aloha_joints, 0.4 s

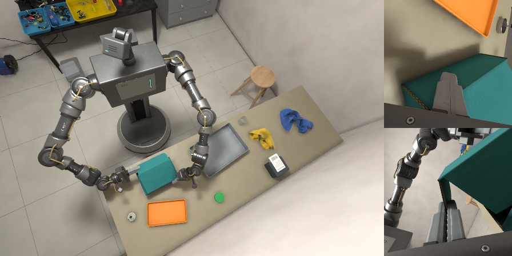R joints 63 49 -102 87 16 53 -54, 521 -161 143, 0 100 3, 51 3 -86, 2. L joints 85 10 -120 52 -20 37 -36, 680 12 66, 4 -69 -72, -23 -71 67, 0. Torso joints 734. Base. Camera 741 -94 1367, -25 26 -93, 42 90 14
[1.481, 0.167, -2.093, 0.907, -0.342, 0.646, -0.621, 0.00, 1.104, 0.863, -1.783, 1.514, 0.281, 0.932, -0.940, 0.02, 0.734, 0.000, 0.000, 0.000]

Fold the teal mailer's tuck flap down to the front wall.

[1.481, 0.168, -2.093, 0.908, -0.343, 0.645, -0.621, 0.04, 1.115, 0.804, -1.808, 1.403, 0.375, 0.989, -1.212, 0.04, 0.734, 0.000, 0.000, 0.000]
